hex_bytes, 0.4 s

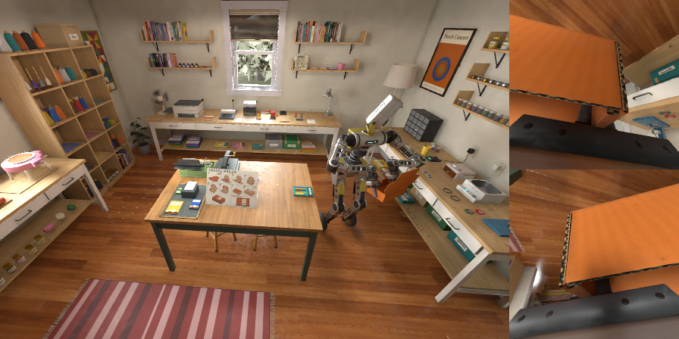R 935 1075 1225, 21 82 -53, 92 2 39, 9. L 1143 1075 1312, 22 83 -51, 92 -1 38, 9. Base. Camera 1234, 0 56 83, 100 0 0

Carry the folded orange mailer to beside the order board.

8057FA7FE800800800FF28017F77FA800800800F657857FD91E
